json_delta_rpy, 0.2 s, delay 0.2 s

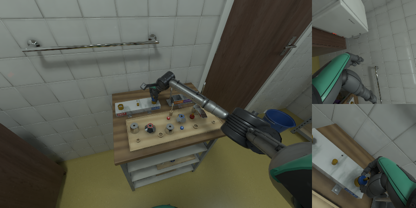R 661 -173 65, 1 1 -100, 99 11 1, 12, tips 7 28 124, 17 65 126, 6 45 63, -10 43 56, -22 42 51. L 246 471 440, 85 -50 17, -53 -74 41, 96, tips 15 12 123, 21 -106 124, 4 -106 125, -13 -107 122, -28 -104 102. Base. Head -16 38. Camera 125 -23 549, 69 -22 -69, -27 -96 3

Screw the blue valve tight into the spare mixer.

{"right": {"grip": 0.21, "thumb": {"thumb_x": 2.4, "thumb_y": -6.6, "thumb_z": 0.0}, "index": {"index_x": -0.4, "index_y": 6.1, "index_z": -0.4}, "middle": {"middle_x": 0.0, "middle_y": -0.5, "middle_z": 2.5}, "ring": {"ring_x": 0.5, "ring_y": 0.5, "ring_z": 1.6}}}
